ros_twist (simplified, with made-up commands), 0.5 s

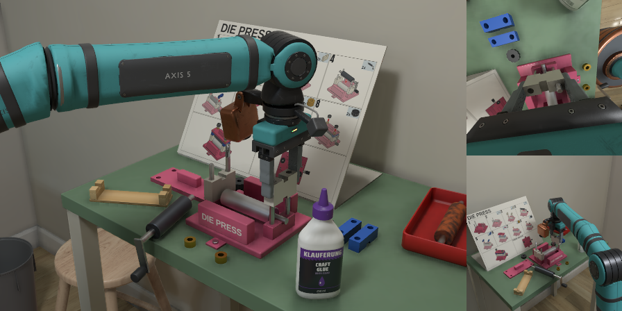R 590 -446 114, 0 0 -100, -97 26 0, 69. Camera -274 -767 578, 82 40 -41, 43 -90 -1

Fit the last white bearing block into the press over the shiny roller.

twist: {linear: {x: -0.001, y: 0.000, z: -0.025}, angular: {x: 0.00, y: 0.00, z: 0.00}}
gripper: {position: 0.060}
